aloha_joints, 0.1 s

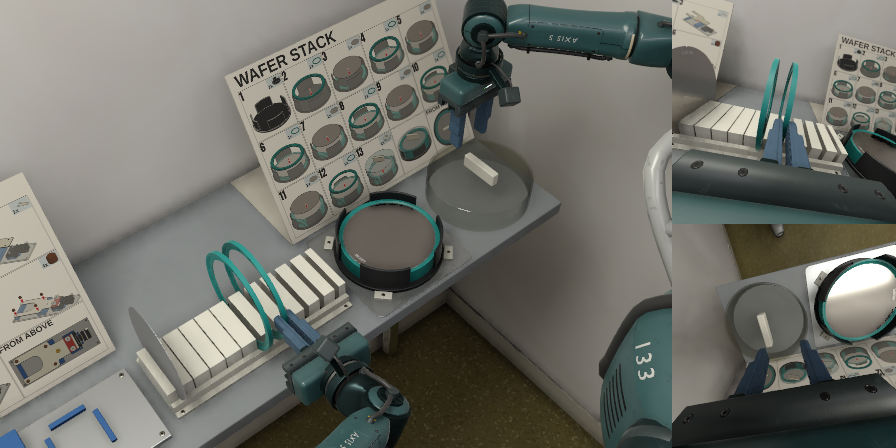R joints 100 51 -98 79 -84 91 -139, 535 -333 1041, 1 1 -100, 24 97 1, 44. L joints 84 35 -123 111 -25 -68 -59, 561 95 978, 96 -25 -12, -25 -97 0, 6. Torso joints 429. Base. Camera 83 564 1920, 42 -52 -74, -79 -61 -2
[1.473, 0.615, -2.152, 1.934, -0.440, -1.181, -1.023, 0.06, 1.747, 0.884, -1.702, 1.374, -1.460, 1.588, -2.420, 0.40, 0.429, 0.000, 0.000, 0.000]

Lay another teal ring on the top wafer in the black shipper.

[1.499, 0.625, -2.137, 1.964, -0.402, -1.188, -1.051, 0.00, 1.747, 0.884, -1.702, 1.374, -1.461, 1.588, -2.420, 0.40, 0.429, 0.000, 0.000, 0.000]
